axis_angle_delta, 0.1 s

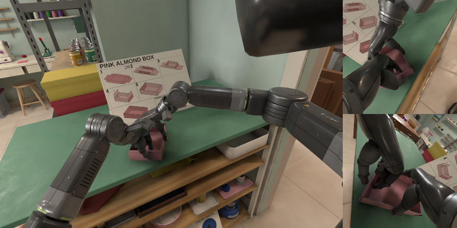R 645 -79 880, 6 7 -100, 68 72 10, 96, tips 5 -13 121, 21 115 120, 5 111 124, -10 115 117, -27 99 105. L 569 -42 879, -16 -20 -97, -77 64 0, 5, tips 16 -32 124, 16 -59 124, 7 -46 63, -10 -43 57, -23 -42 52. Camera 117 113 1319, 74 -42 -52, -53 -85 -7

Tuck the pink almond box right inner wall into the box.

right position: -0.1 0.0 -0.7; rotation: -0.87 0.49 0.01 1.5; gripper: 9.6; thumb: 0.3 3.3 0.4; index: -0.2 -3.0 0.9; middle: 0.0 -1.5 0.2; ring: -0.1 -0.3 0.1; little: 0.0 0.1 0.0
left position: -0.3 0.2 3.0; rotation: -0.19 -0.95 -0.25 2.0; gripper: 1.5; thumb: -0.1 0.5 0.0; index: -0.2 -1.0 0.1; middle: -0.1 0.1 0.5; ring: 0.0 0.2 0.5; little: 0.1 0.2 0.4
